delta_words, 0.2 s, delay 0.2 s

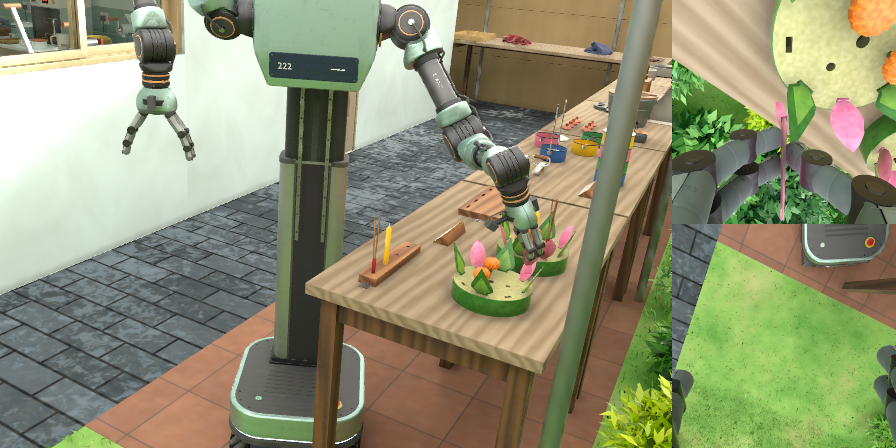R -380 440 1495, 0 100 0, 100 0 -5, 126, tips 0 -75 146, 12 74 147, -12 74 147. L 482 598 1399, 41 89 17, -22 -9 97, 0, tips 0 8 145, 12 -8 146, -12 -7 147. Base. Camera 763, 2 37 93, 100 -6 0

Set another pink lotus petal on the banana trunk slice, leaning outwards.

R right 0 tipaway 0 L left 31 down 40 near 8 tipaway 15 ccw 1 tipleft 2t500495497i500503499m500504498 B500500500
